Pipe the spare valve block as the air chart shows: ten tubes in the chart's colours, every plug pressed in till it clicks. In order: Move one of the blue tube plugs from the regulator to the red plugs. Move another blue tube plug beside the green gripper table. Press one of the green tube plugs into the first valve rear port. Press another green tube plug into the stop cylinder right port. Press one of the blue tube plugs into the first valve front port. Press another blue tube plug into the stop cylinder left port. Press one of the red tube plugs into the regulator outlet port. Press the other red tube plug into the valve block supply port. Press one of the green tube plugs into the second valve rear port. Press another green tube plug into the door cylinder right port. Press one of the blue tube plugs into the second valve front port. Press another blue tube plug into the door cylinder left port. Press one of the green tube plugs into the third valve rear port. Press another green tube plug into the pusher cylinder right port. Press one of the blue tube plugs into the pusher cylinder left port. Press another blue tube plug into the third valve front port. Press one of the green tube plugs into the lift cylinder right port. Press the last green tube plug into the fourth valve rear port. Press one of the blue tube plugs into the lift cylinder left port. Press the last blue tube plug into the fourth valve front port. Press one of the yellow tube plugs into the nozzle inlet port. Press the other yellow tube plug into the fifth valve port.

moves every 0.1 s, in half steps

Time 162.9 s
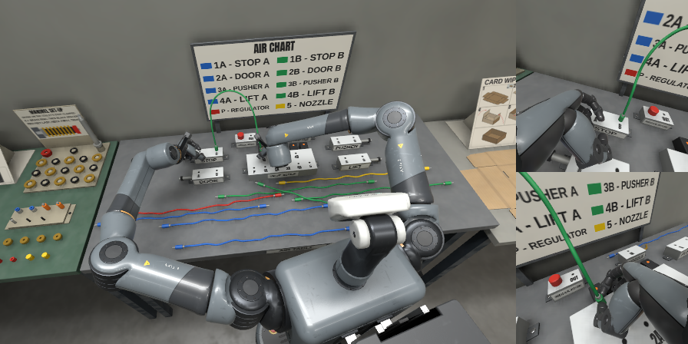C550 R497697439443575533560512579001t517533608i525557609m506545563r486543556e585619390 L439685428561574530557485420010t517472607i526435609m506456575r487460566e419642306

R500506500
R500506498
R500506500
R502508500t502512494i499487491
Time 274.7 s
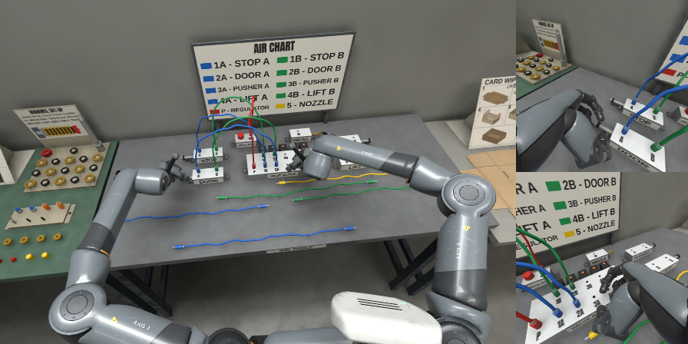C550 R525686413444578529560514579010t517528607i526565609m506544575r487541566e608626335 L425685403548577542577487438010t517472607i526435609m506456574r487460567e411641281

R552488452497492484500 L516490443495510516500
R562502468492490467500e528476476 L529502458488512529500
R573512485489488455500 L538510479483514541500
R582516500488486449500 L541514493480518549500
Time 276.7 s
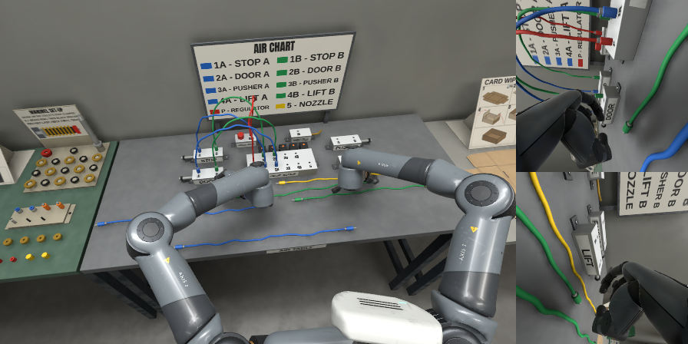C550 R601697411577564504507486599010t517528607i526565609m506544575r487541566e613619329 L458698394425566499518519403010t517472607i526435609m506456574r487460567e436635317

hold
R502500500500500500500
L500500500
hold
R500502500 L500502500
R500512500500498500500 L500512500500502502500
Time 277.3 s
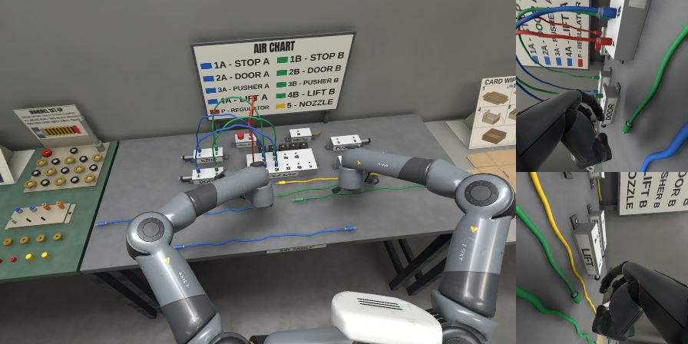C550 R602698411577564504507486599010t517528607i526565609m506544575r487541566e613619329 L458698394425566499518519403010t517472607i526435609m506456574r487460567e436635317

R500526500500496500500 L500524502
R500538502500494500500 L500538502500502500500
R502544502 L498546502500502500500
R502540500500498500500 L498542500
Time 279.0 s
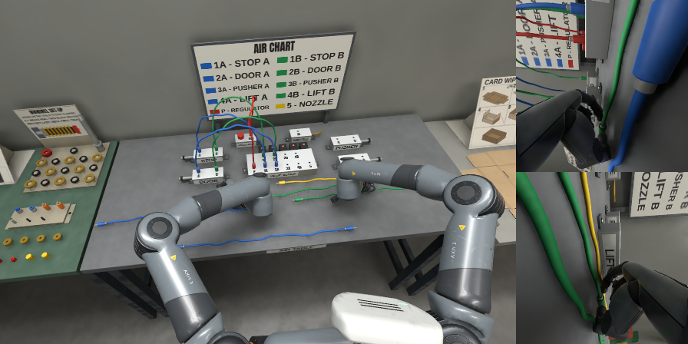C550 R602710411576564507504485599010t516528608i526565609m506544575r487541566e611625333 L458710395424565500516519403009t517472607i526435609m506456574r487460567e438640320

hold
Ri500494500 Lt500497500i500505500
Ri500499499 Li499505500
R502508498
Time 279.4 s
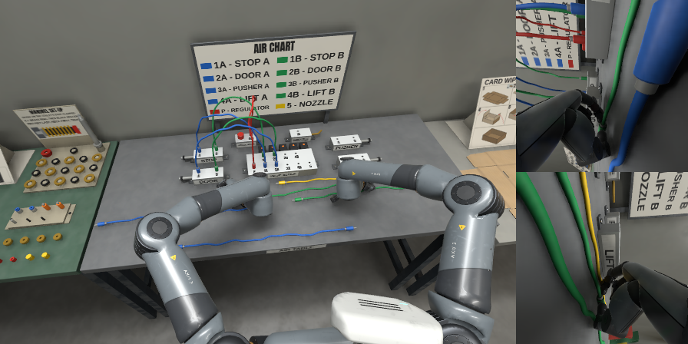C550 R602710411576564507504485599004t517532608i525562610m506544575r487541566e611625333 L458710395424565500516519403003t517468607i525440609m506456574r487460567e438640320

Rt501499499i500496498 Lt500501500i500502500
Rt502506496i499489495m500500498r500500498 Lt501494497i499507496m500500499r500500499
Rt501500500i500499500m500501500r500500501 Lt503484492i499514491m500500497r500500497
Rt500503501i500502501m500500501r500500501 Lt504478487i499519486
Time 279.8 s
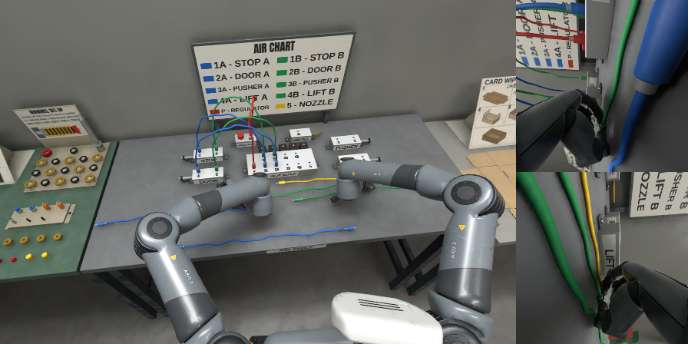C550 R602710411576564507504485599001t517534606i525558608m506544574r487541566e611625333 L458710395424565500516519403001t517467607i525442608m506456574r487460566e438640320

Rt501506498i499494497m500500499r500499500 Lt504479489m500500497r500500497
Rt503514493i499485492m500500497r500500497 Lt504478488i498521486m500500497r500500497
Rt504521488i498478486m500500497 Lm500500497r500500497
R500504500498500502500m500500497r500500497 L502502500498500498500m500500497r500500497
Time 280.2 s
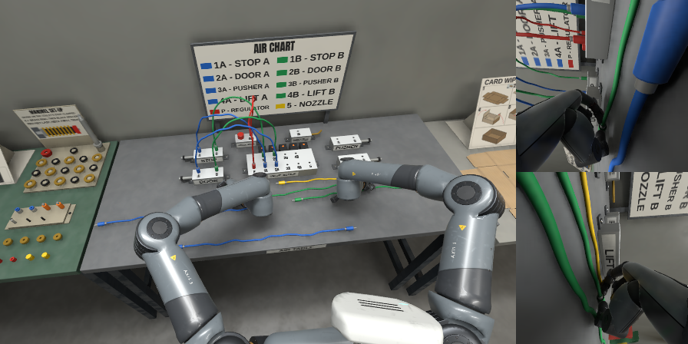C550 R602710411576564507504485599000t517535607i525559608m506544572r487540565e611625333 L458710395424565500516519403000t516466607i525442608m506456570r487460562e438640320

R498500498497500508500m500500497r500500497 L502498500499500492500m500500497r500500497
R496492498495500516500t504522487i498478485m500500497 L504490500499500484500
R494484498494500526500m500500497r500500497 L508482501500498474500t508479488i499521484m500500497r500499497
R492478497495500536500t505523486i498478484m500500497r500500497 L508474501501494462500t508483491i499518487m500500497
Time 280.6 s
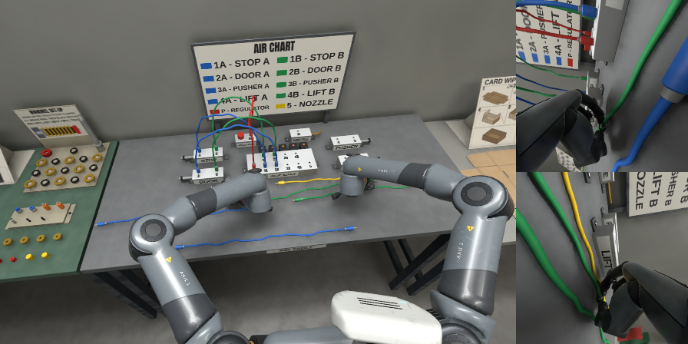C550 R601709411568573505505488599000t516535608i525558609m506544569r487540561e616624330 L459708395432573499519516403000t513465606i525443609m506456566r487459559e435639318

R492472499495500546500 L506470500499490454500t507487494i499514490r500499498
R494468500494500554500m500500497r500501497 L506468500500490448500t507491495i499511492m500499498r500499498
R492466499494500558500 L510466501500492444500r500499499
R486462497494500558500 L516460501502492442500t506490495r500498499
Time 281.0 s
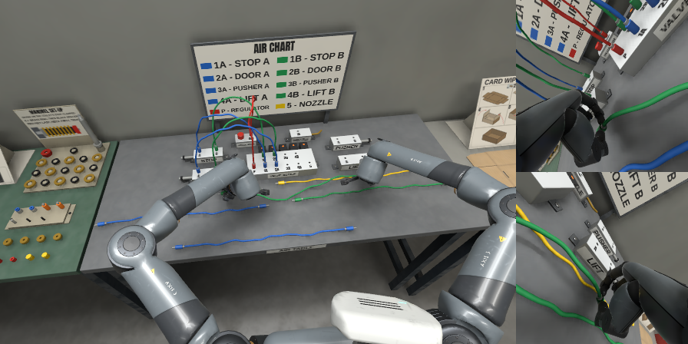C550 R597703410537593502509495600000t516535608i525558609m506544565r487541558e629624321 L462702395464593496530507405000t515466607i525443609m506455563r487458556e427638310

R480456495494500556500m500501498r500501499 L520456497504492442500t505487494i499513491r500499500
R475456492498502556500 L529456492508490446500t505485493i499515489
R473458488500504552500 L535458483514486451500t505483491i499517487
R473466482503508548500 L540466469519478457500t505483492i499516488
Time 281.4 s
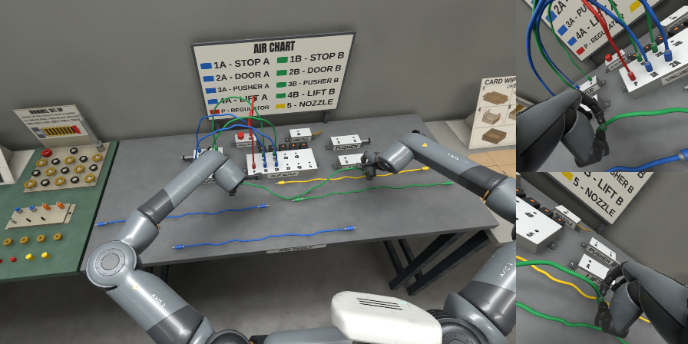C550 R591694409498600499510501599000t516535608i525558609m506545563r487542557e639627313 L469693394503600501538500408000t516466607i525443609m506455563r486457556e420638301

R474474476507512543500 L543474457523468462500t505483491i499517487
R474480472507514539500e527504460 L548482449523462466500t505487494i499514490e486486469
R474484470507516537500e523502462 L548484445522458470500t504491496i499510493m500499499
R474486470506518534500 L550486445522454472500t504490496i499511492
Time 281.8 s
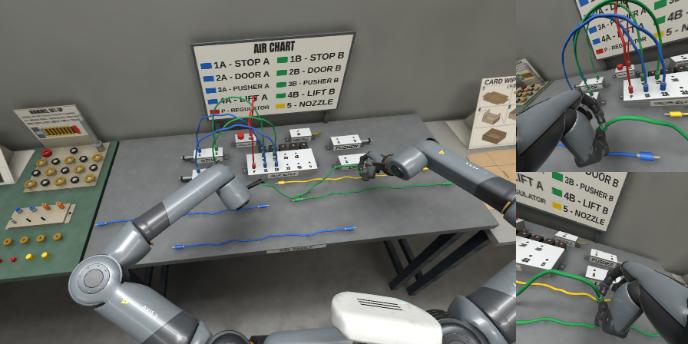C550 R584689403469595506520500598000t516535608i525558609m506545563r487542557e645628305 L480688384525594523562502421000t516466607i525443609m506455563r486457556e417636294

R474486470506518532500 L550486443520450473500
R474486470504518530500 L552486444518450475500t505487494i499513490m500500501
R474486470502518530500 L552486446516448477500t505485493i499515489
R478488472500518524500 L546488451513446483500t505483491i499517487
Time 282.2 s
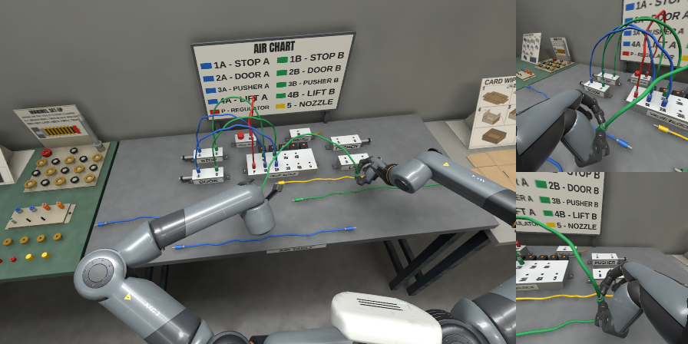C550 R577685397449585515533504594000t516535608i525558609m506545563r487542557e649629298 L491685373530583546586497449001t516466607i525443609m506454563r486457556e420635299

R484490475499514518500 L539490457513446487500t506481490i499519485
R489494479499510512500 L531494466511444493500t506479488i498521483e567490575
R495496482499506508500 L522498474506442494500e577472566
R501498484 L515498481505444490500e571464545
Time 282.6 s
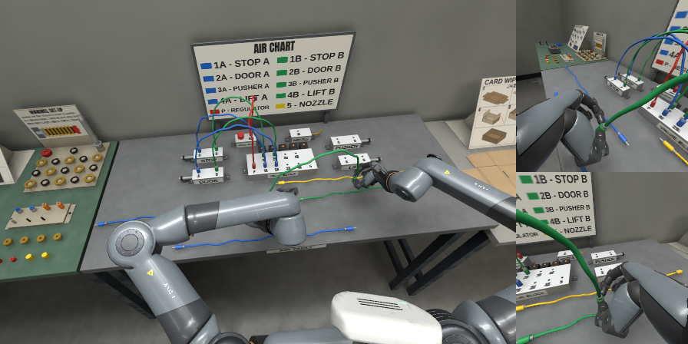C550 R575684392442579519541508591000t516535608i525558609m506545563r487542557e651630295 L497683365514577562599492488001t516466607i525443609m506454563r486457556e434631313

R503500484 L511498485505446486500e560464530
R503500484 L507500484503444490500e562462525
R503500484 L507500484502440494500e573456521
R505500484 L509500487502438500500e581456518
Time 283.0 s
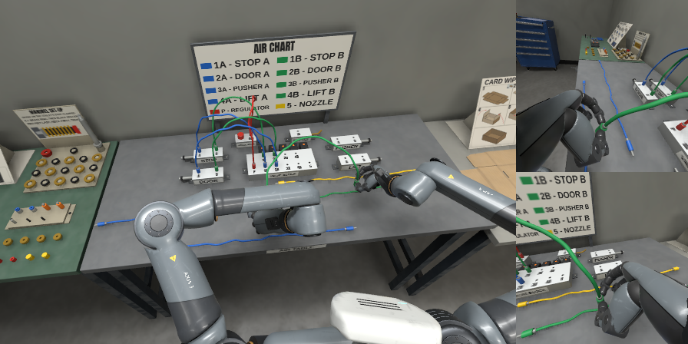C550 R575684389442579519541508591000t516535608i525558609m506545563r487542557e652631291 L498683362493575566594484529000t516466607i525443609m506454563r486457556e448623319

R505500486 L511500487502438504500e583458514
R503500486 L509500487501440508500e581464510
R503500486 L505500488501444508500e576468504
R503500486 L505500490501452508500e566474499
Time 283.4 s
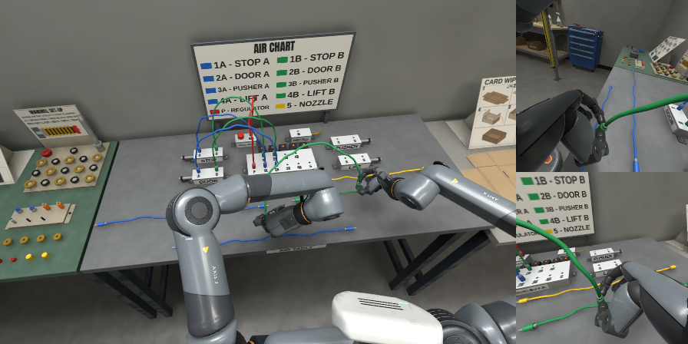C550 R576684386442579519541508591000t516535608i525558609m506545563r487542557e653632289 L499683359461573557573487567000t516466607i525443609m506454563r486457556e465615321

R503500488 L505500492501460508500e558480496
R501500492 L504500494499472508500t507481490i499520484e544488499
R500498496 L502500496497484508500t506485493i499516488m500500499
L500500498498492504500t506489496i499513491m500500498r500499499e516498501
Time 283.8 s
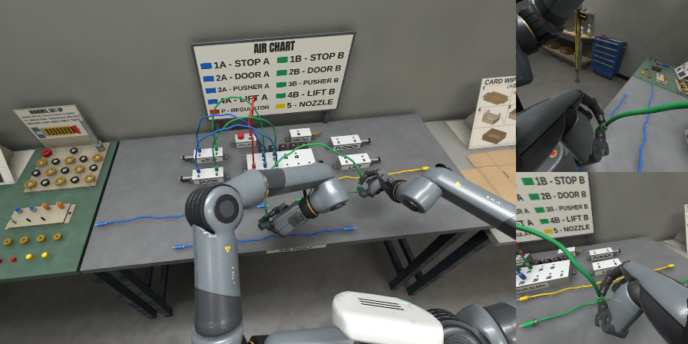C550 R577684384442579519540508591000t516535608i525558609m506545563r487542557e654632287 L500683357445570546557491582001t516466607i525443609m506454563r486457556e475612321

Lt505491497i499511492m500500499
hold
Lm500500501r500501501
hold
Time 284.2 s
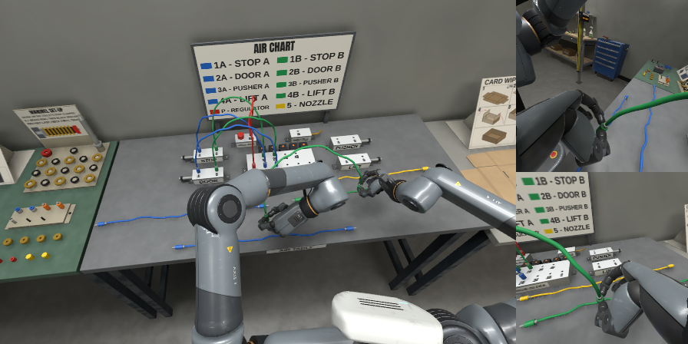C550 R577684384442579519540508591000t516535608i525558609m506545563r487542557e654632287 L500683357444570545556492582001t517467607i525443609m506454562r486456555e476612321

hold
L498500500
L496502500
hold
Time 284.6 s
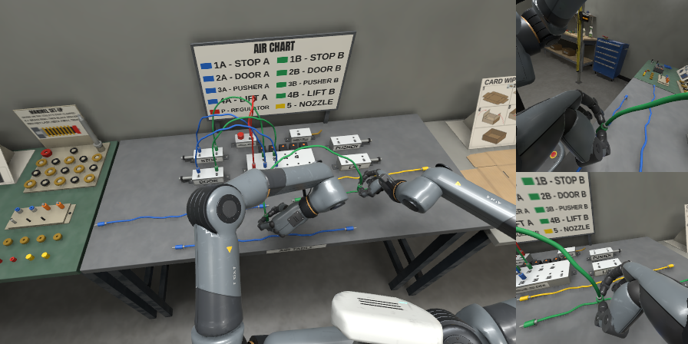C550 R577684384442579519540508591000t516535608i525558609m506545563r487542557e654632287 L499684357445570545556492582001t517467607i525443609m506454563r486457556e476612321

hold
hold
B504500498
B514500490
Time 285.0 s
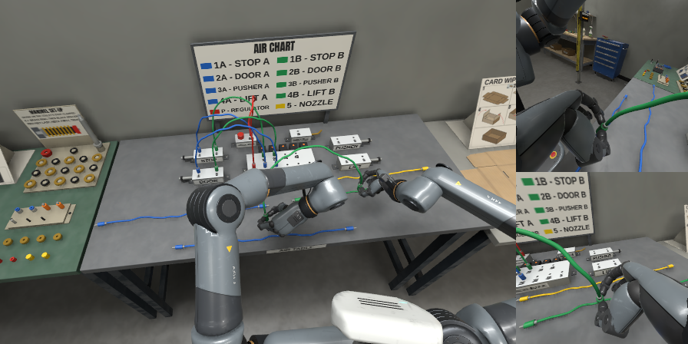C550 R577683385442579519541508591000t516535608i525558609m506545563r487542557e654632287 L500683358445570545557492582001t517467607i525443609m506454563r486457556e475612321

R500502502 B529499478
L501502508 B542499466
R503506508 B552498459
R504504504 L504502506 B557498456
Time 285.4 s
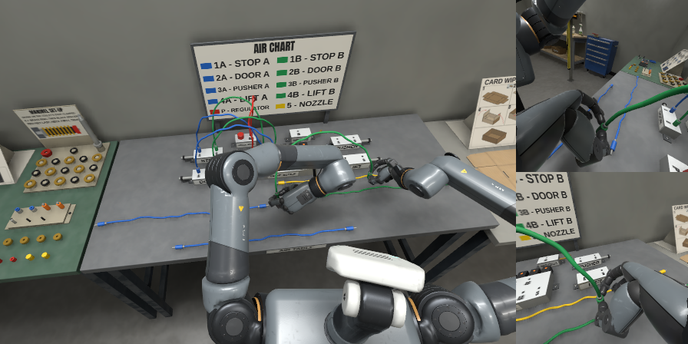C550 R591684399444579525550508586000t516535608i525558609m506545563r487542557e657632293 L511684381450570551565492576001t517467607i525443609m506454563r486457556e482612343

B559497455
B555498459
B546498465
B534499475
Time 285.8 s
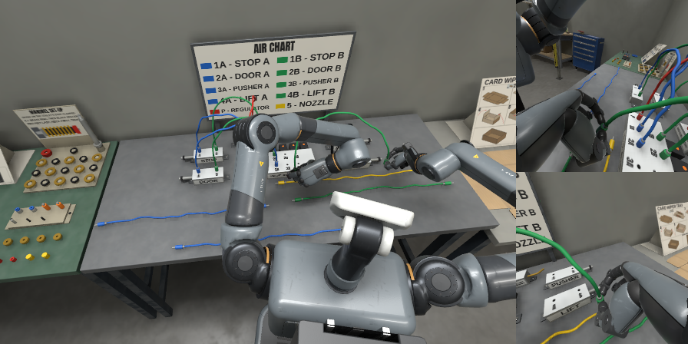C550 R609684414447579531560509580000t516535608i525558609m506545563r487542557e661633300 L527684405456570556573492568001t517467607i525443609m506454563r486457556e494612372

B520499486
R494494494 L497496492
hold
hold
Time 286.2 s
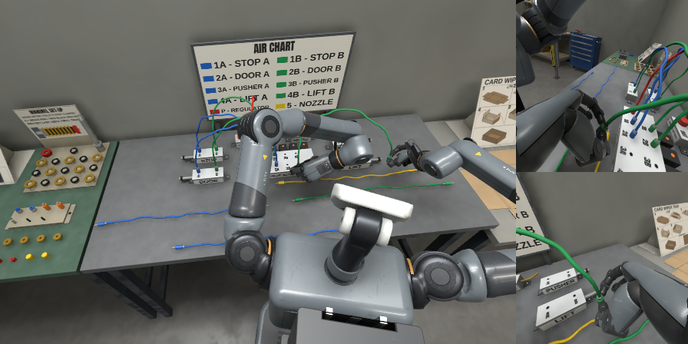C550 R610684415448579532561508579000t516535608i525558609m506545563r487542557e662632303 L528683407457570557574492567001t517467607i525443609m506454563r486457556e497612378

hold
hold
hold
hold
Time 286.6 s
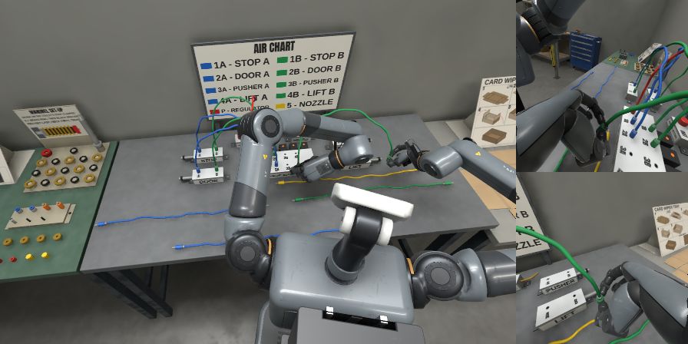C550 R610684416448579532561509579000t516535608i525558609m506545563r487542557e662632303 L529684408457570557574492567001t517467607i525443609m506454563r486457556e497612378

hold
hold
L500500500
R500500504 L500500502
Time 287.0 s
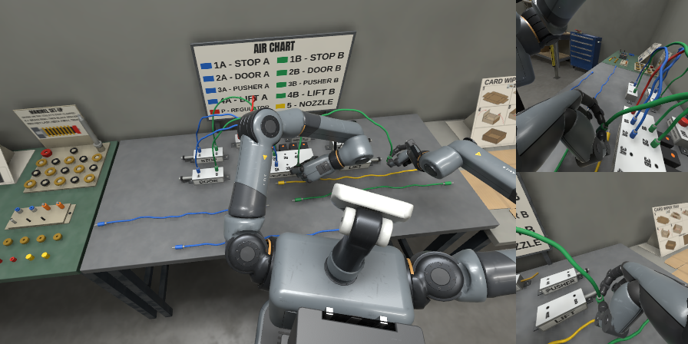C550 R610684415448579532561508579000t516535608i525558609m506545563r487542557e662632303 L529684408457570557574492567001t517467607i525443609m506454563r486457556e497612378

R499500508 L500500504e504494494
R498500522 L499502510e511492493
R497502542502500500500 L499502518e512494495
R496504562 L498504530498500502500e514498495
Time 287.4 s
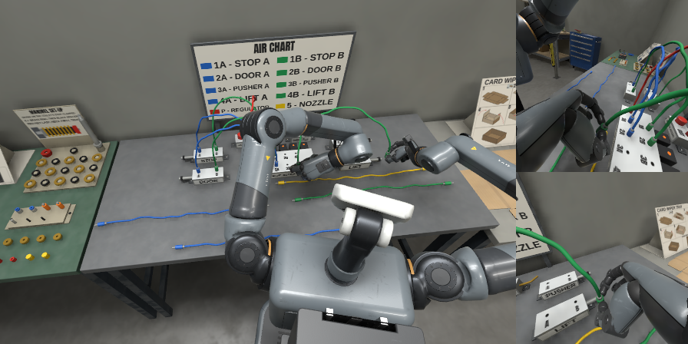C550 R610684422448579532561508579000t516535608i525558609m506545563r487542557e661630308 L529684410457570557574492567001t517467607i525443609m506454563r486457556e498611377

R492504580 L497504540e519498493
R489502591502500498500 L495504546498500502500e518500495
R489502597504500498500 L494504550e514508503
R487504597504502498500 L492506552498500500500
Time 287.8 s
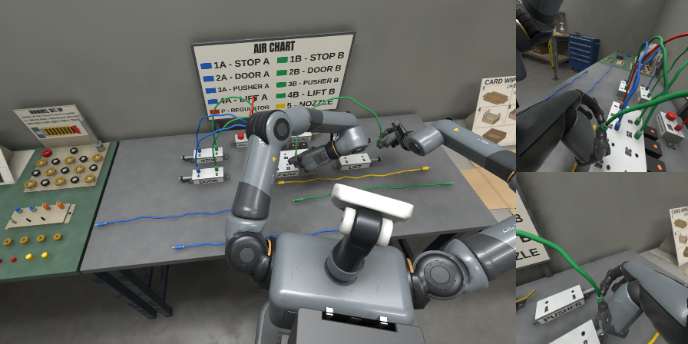C550 R608685442448579533561507579000t516535608i525558609m506545563r487542557e656627326 L527685421456570555574494567001t517467607i525443609m506454563r486457556e502612377

R485508591 L492508552
R478512581502500502500 L488512549500500496500
R471518566502500506500 L484518549501502492500
R464524550499502510500 L481524547503502490500
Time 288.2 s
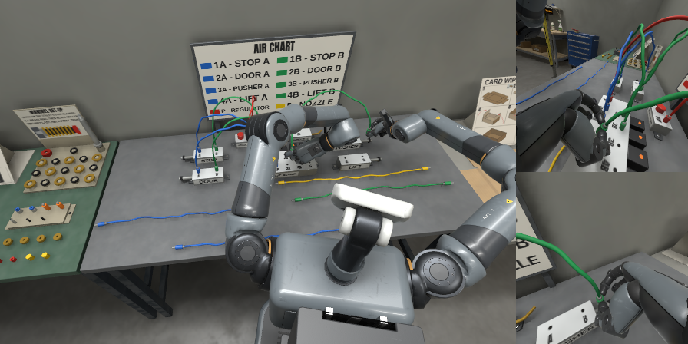C550 R602688458446578533561508579000t516535608i525558609m506545563r487542557e649630342 L525689432458572555574492567001t517467608i525443609m506454563r486457556e501616380

R461528533497502510500 L479528545505500488500
R462526521497500510500 L481526539503500488500t502490496
R469520516497500508500 L484522529503500490500
R477516508498500506500 L489516519503500492500
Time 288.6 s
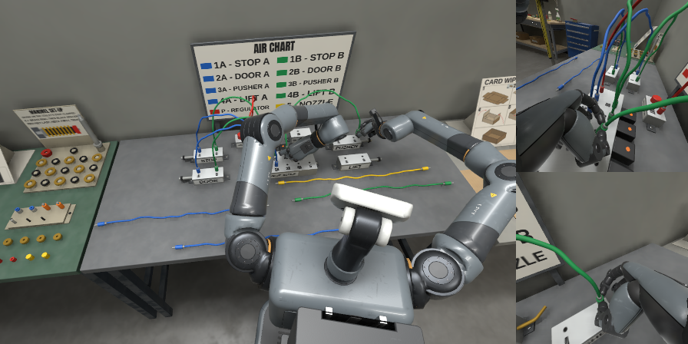C550 R595693462442575531560514579000t516535608i525558609m506545563r487542557e645633350 L521694439463574556573485567001t517467607i525443609m506454563r486457556e498619383

R488508505 L493508512
R494504502500502502500 L498502506
R498502500 L500502502
hold
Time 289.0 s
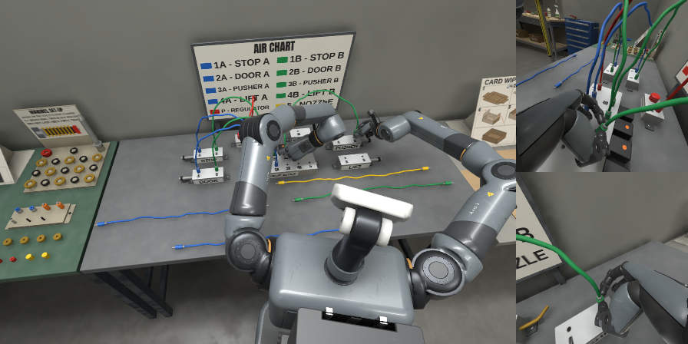C550 R594694463441574531561516578000t516535608i525558609m506545563r487542557e644634351 L520695441465574557573484567001t517467607i525443609m506454563r486457556e497620383

L500500500
hold
hold
hold
hold
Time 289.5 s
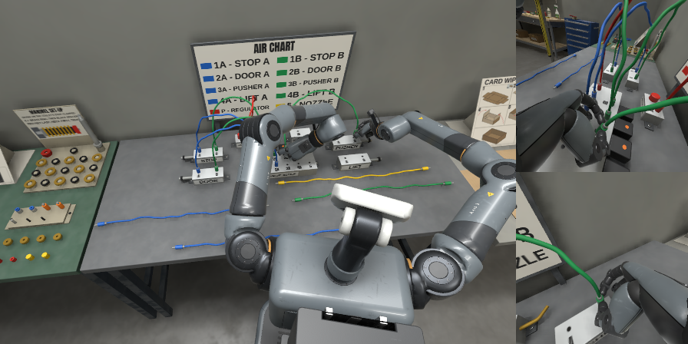C550 R594694463441574531561516578000t516535608i525558609m506545563r487542557e644634351 L520695441465574557573484567001t517467607i525443609m506454563r486457556e497620383

hold
R498502500506498498500 L496500506508500505500
R498502500510498497500 L491502509513500509500
Re496490500 L494504506512500507500
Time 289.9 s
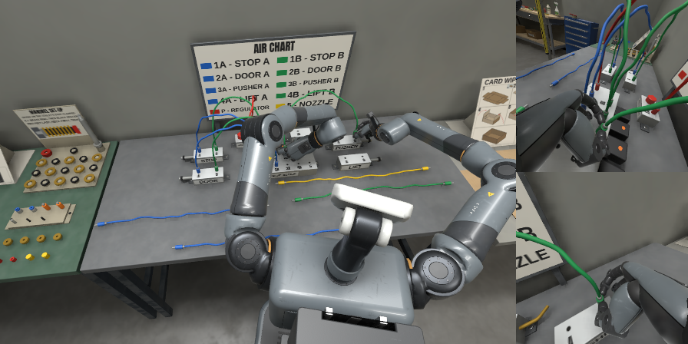C550 R593695463441574534560511579000t516535608i525558609m506545563r487542557e644634351 L519695442462569561573483566001t517467607i525443609m506454563r486457556e498620383

L498504502
R498500498 L500504500
L500506500
L500506500
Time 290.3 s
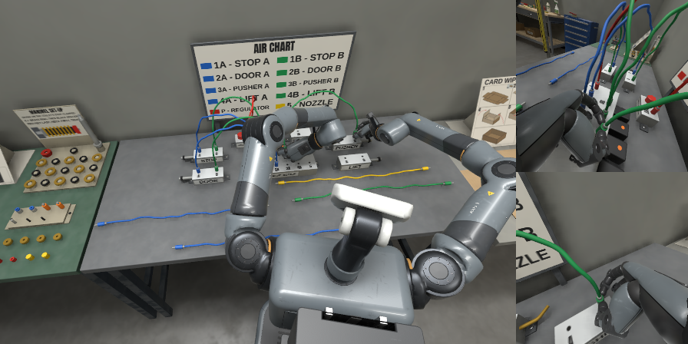C550 R593695463441574534560511579000t516535608i525558609m506545563r487542557e644633351 L519696442461568562573482566001t517467607i525443609m506454563r486457556e499621383

L500506500
R500498500 L500504500496500498500
L498504500494500498500
R500502500 L498504502492500495500
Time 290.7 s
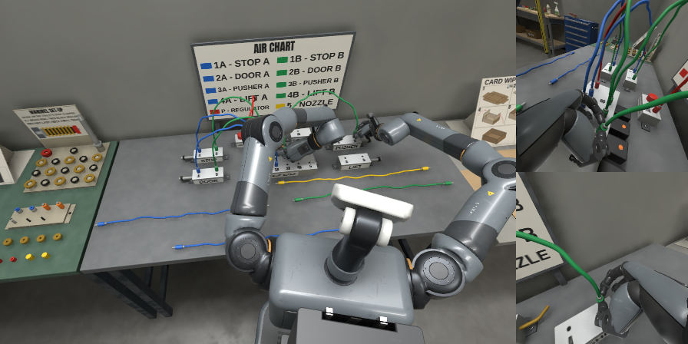C550 R593695463441574534560511579000t516535608i525558609m506545563r487542557e644633351 L519697442462571560573483566001t517467607i525443609m506454563r486457556e498622384

R500504500 L500506500490500493500
R500506500 L504504496490500495500
R500506500 L507502490494500498500t503488495i499512491
R500506500 L509504487496500498500t504486494i499514489
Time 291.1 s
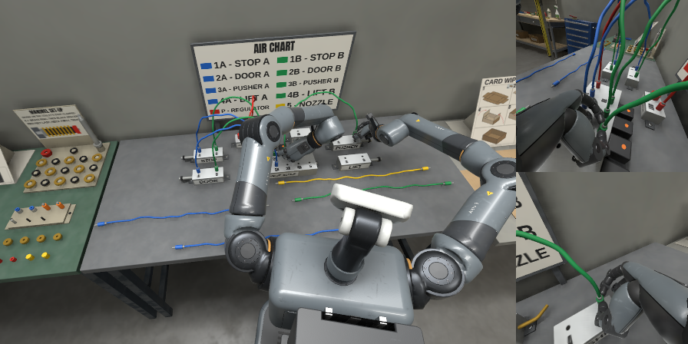C550 R593696463441574534560511579000t516535608i525558609m506545563r487542557e644633351 L519698441464575556572484567002t517467607i525443609m506454563r486457556e497622384

R500506500 L509504487t504483492i499516487
R500508500 Lt505481491i499518486
R500510500 L502504496t505479489i499520484
Lt505478488i499521483
